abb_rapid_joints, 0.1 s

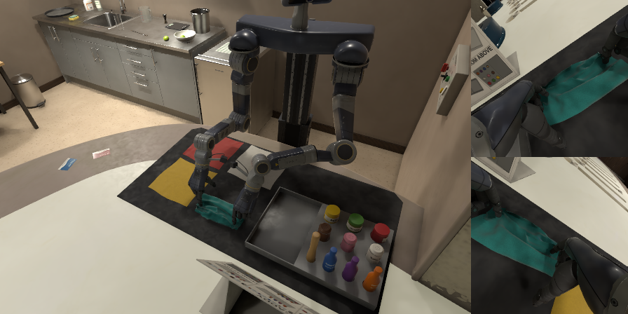R joints 25 10 -18 92 9 -72 3, 489 -235 21, -12 14 -98, 98 -13 -13, 68, tips 15 -12 123, 15 97 126, 7 44 74, -10 41 66, -21 39 59. L joints 7 48 -76 68 26 -61 58, 521 -62 21, -15 -10 -98, -98 16 13, 68, tips 15 13 123, 16 -98 126, 6 -44 74, -10 -41 66, -22 -39 60. Torso joints 790. Base. Camera 1193 233 989, -67 -31 -67, -38 92 -4
T_ROB_R: MoveAbsJ [25.3,10.5,-18.1,91.8,9.0,-72.2,3.3], vmax, fine, tool0;
T_ROB_R: g_MoveTo 67.5;
T_ROB_R: Set_thumb [15.0,-12.4,122.9];
T_ROB_R: Set_index [15.5,96.7,125.5];
T_ROB_R: Set_middle [6.5,43.5,74.1];
T_ROB_R: Set_ring [-9.6,40.5,65.8];
T_ROB_R: Set_little [-21.3,39.0,59.5];
T_ROB_L: MoveAbsJ [6.5,47.9,-76.2,67.7,26.3,-61.5,57.5], vmax, fine, tool0;
T_ROB_L: g_MoveTo 68.4;
T_ROB_L: Set_thumb [15.0,12.5,122.9];
T_ROB_L: Set_index [15.8,-98.1,125.7];
T_ROB_L: Set_middle [6.3,-43.6,74.3];
T_ROB_L: Set_ring [-10.0,-40.5,65.7];
T_ROB_L: Set_little [-21.6,-38.7,59.6];
Set_torso [789.8];
Set_base [0.0,0.0,0.0];

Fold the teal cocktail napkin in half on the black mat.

T_ROB_R: MoveAbsJ [25.1,10.9,-18.1,91.1,9.1,-72.1,3.5], vmax, fine, tool0;
T_ROB_R: g_MoveTo 69.4;
T_ROB_R: Set_thumb [14.7,-12.5,122.7];
T_ROB_R: Set_index [15.4,100.6,124.7];
T_ROB_R: Set_middle [6.5,43.5,74.2];
T_ROB_R: Set_ring [-9.5,40.6,65.2];
T_ROB_R: Set_little [-21.2,39.0,59.5];
T_ROB_L: MoveAbsJ [6.2,48.1,-76.0,66.9,26.7,-61.2,57.2], vmax, fine, tool0;
T_ROB_L: g_MoveTo 69.7;
T_ROB_L: Set_thumb [15.0,12.6,123.1];
T_ROB_L: Set_index [15.7,-100.6,125.1];
T_ROB_L: Set_middle [6.3,-43.7,74.8];
T_ROB_L: Set_ring [-10.0,-40.6,65.9];
T_ROB_L: Set_little [-21.1,-39.3,59.0];
Set_base [0.1,0.0,0.0];
